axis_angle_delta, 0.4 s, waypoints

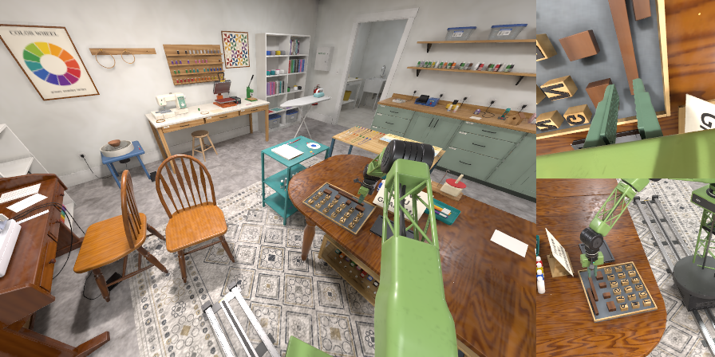R 1074 -15 38, 0 0 -100, 92 -39 0, 21. Base. Camera 21 228 878, 75 31 -59, 38 -93 0

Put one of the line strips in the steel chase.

position: 1.6 1.5 -0.1; rotation: 0.02 -0.03 -1.00 1.3
base: 0.0 0.0 0.0
